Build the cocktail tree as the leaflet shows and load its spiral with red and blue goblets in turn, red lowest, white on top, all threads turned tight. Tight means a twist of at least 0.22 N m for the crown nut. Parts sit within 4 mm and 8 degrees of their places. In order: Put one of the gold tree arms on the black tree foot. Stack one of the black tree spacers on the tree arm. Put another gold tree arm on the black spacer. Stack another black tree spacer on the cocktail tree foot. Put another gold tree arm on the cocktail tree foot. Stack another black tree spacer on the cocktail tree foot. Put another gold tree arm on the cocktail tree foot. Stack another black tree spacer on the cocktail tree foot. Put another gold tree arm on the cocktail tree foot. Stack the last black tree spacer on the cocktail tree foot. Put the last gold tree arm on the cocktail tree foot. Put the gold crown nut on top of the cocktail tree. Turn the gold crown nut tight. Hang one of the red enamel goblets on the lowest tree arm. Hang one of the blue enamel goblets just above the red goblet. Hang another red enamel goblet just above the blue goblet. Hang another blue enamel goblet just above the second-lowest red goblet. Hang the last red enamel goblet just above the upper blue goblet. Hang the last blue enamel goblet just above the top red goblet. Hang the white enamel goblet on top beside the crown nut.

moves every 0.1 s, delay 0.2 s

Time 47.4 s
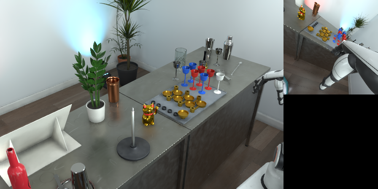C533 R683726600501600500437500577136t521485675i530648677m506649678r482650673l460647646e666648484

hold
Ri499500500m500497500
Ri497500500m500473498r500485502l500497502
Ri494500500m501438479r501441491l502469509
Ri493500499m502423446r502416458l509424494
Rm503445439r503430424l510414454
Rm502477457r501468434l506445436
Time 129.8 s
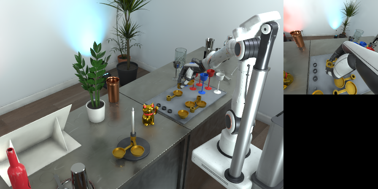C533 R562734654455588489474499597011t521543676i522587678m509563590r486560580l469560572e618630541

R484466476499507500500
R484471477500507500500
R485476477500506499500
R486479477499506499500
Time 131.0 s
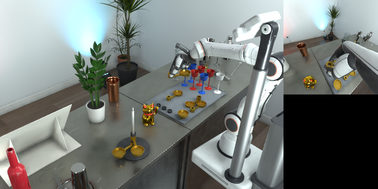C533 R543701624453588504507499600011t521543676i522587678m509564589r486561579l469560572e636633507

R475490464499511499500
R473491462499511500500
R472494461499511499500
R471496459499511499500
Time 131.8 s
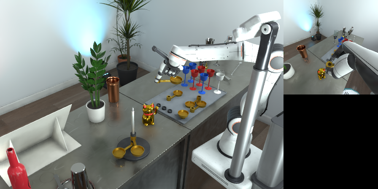C533 R521693594457588522542498591011t521543676i522587678m509564589r486561579l469560572e639631524

R462511450498513499500
R464513452498511499500
R466515455498510500500
R472516462498508500500
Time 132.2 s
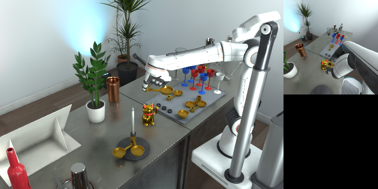C533 R505695573463588530561498579011t521543676i522587678m509564589r486561579l469560572e614629529

R477516468499506500500
R483514477499504500500
R489513485498502500500
R495508493
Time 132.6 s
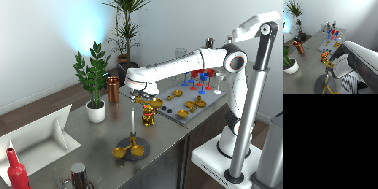C533 R492701556467587536571498570011t521543676i522587678m509564589r486561579l469560572e593633524

hold
hold
hold
hold
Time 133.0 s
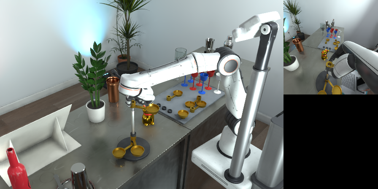C533 R489705551468588535573499568011t521543676i522587678m509564589r486561579l469560572e588635522

hold
hold
R502500501
hold
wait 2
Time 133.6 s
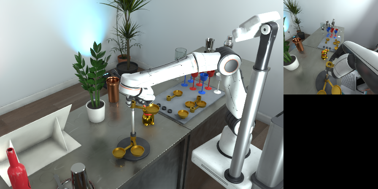C533 R489705551468588535573500569011t521543676i522587678m509564589r486561579l469560572e588635523

R501498501497500498500
R500499502495500496500
R500505502496500497500
R501510501
